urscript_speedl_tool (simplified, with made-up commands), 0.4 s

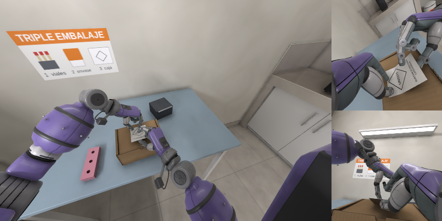R -108 391 275, -78 42 47, -6 -79 61, 15, tips 13 24 123, 15 65 125, 7 43 69, -10 40 64. L -145 414 342, 0 100 1, -86 0 -50, 10, tips 15 -29 124, 15 -64 125, 6 -43 74, -10 -40 66. Base. Camera 529, 0 67 74, 100 0 0

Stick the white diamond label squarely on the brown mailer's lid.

right: speedl(in_tool([0.002, -0.005, -0.006, 0.00, 0.00, 0.00]), a=5)
right: rq_move(211)
right: set_thumb([0.004, 0.001, 0.002])
right: set_index([0.000, 0.000, 0.000])
right: set_middle([0.000, -0.001, 0.007])
right: set_ring([0.000, 0.000, 0.002])
left: speedl(in_tool([0.000, 0.000, 0.000, 0.00, 0.00, 0.00]), a=5)
left: rq_move(223)
left: set_thumb([0.000, 0.000, 0.000])
left: set_index([0.000, -0.003, 0.000])
left: set_middle([0.000, 0.000, 0.000])
left: set_ring([0.000, 0.000, 0.000])
set_base([0.000, 0.000, 0.000])
